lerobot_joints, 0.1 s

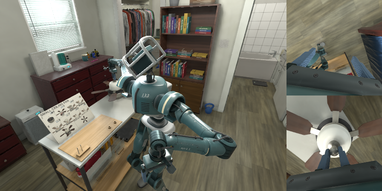R joints 69 128 -102 36 -60 84 -88, -159 -781 238, -1 1 -100, -12 -99 -1, 25. L joints 56 81 -40 121 94 -106 107, 349 370 263, 1 0 -100, 93 -36 1, 110. Torso joints 433. Base. Camera 655 651 906, -57 -66 -49, -74 67 -4
{"right_j1.pos": 68.9, "right_j2.pos": 127.9, "right_j3.pos": -102.3, "right_j4.pos": 36.4, "right_j5.pos": -59.7, "right_j6.pos": 84.4, "right_j7.pos": -87.7, "right_grip.pos": 23, "left_j1.pos": 55.8, "left_j2.pos": 80.9, "left_j3.pos": -40.4, "left_j4.pos": 121.1, "left_j5.pos": 93.5, "left_j6.pos": -105.9, "left_j7.pos": 107.3, "left_grip.pos": 100, "t1.pos": 433.2, "forward.pos": 0.0, "left.pos": 0.0, "turn_left.pos": 0.0}

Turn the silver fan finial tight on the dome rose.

{"right_j1.pos": 67.0, "right_j2.pos": 128.2, "right_j3.pos": -103.8, "right_j4.pos": 37.8, "right_j5.pos": -56.7, "right_j6.pos": 82.5, "right_j7.pos": -60.0, "right_grip.pos": 0, "left_j1.pos": 55.8, "left_j2.pos": 80.8, "left_j3.pos": -40.4, "left_j4.pos": 121.0, "left_j5.pos": 93.4, "left_j6.pos": -105.9, "left_j7.pos": 107.3, "left_grip.pos": 100, "t1.pos": 433.1, "forward.pos": 0.0, "left.pos": 0.0, "turn_left.pos": 0.0}
